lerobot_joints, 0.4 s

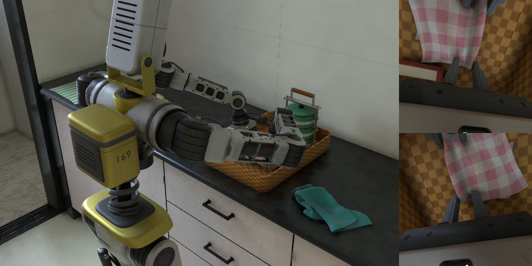R joints 68 24 -81 67 82 -73 -50, 534 -99 33, 0 24 -97, 100 0 0, 26. L joints 84 8 -112 58 108 -58 -45, 532 4 33, 0 -24 -97, -100 -1 1, 26. Torso joints 478. Base. Camera -643 -962 962, 61 63 -48, 71 -70 -2
{"right_j1.pos": 68.1, "right_j2.pos": 24.3, "right_j3.pos": -80.8, "right_j4.pos": 66.8, "right_j5.pos": 82.4, "right_j6.pos": -73.1, "right_j7.pos": -50.4, "right_grip.pos": 23, "left_j1.pos": 83.9, "left_j2.pos": 7.7, "left_j3.pos": -111.9, "left_j4.pos": 57.7, "left_j5.pos": 107.9, "left_j6.pos": -57.6, "left_j7.pos": -44.9, "left_grip.pos": 24, "t1.pos": 478.3, "forward.pos": 0.0, "left.pos": 0.0, "turn_left.pos": 0.0}

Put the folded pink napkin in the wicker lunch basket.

{"right_j1.pos": 70.7, "right_j2.pos": 26.5, "right_j3.pos": -79.3, "right_j4.pos": 72.2, "right_j5.pos": 83.2, "right_j6.pos": -76.8, "right_j7.pos": -47.1, "right_grip.pos": 23, "left_j1.pos": 88.0, "left_j2.pos": 10.3, "left_j3.pos": -110.6, "left_j4.pos": 63.6, "left_j5.pos": 107.6, "left_j6.pos": -59.9, "left_j7.pos": -41.4, "left_grip.pos": 24, "t1.pos": 478.4, "forward.pos": 0.0, "left.pos": 0.0, "turn_left.pos": 0.0}
